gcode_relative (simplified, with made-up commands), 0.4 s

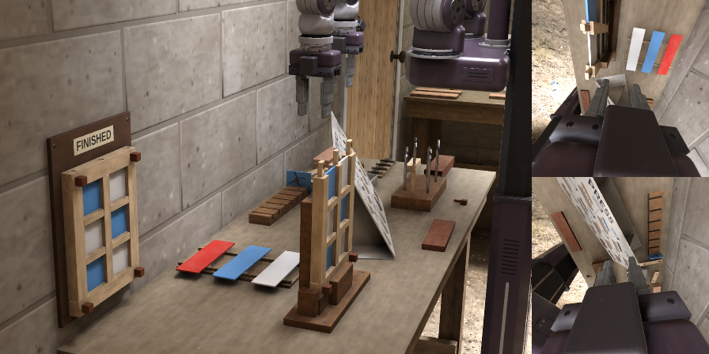R 292 178 372, 0 -1 -100, 100 -1 0, 30. L 231 578 376, 0 -1 -100, 100 -6 0, 40. Base. Camera -288 2177 710, 35 -90 -27, -93 -37 1

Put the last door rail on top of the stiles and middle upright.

T1 G91 G1 X32.6 Y-102.2 Z-41.9 A0.1 B0.2 C0.2 S29.9
T2 G91 G1 X39.6 Y-96.1 Z-29.8 A0.0 B-0.1 C-12.1 S40.2
M100 (base) 0.1 -0.3 0.0
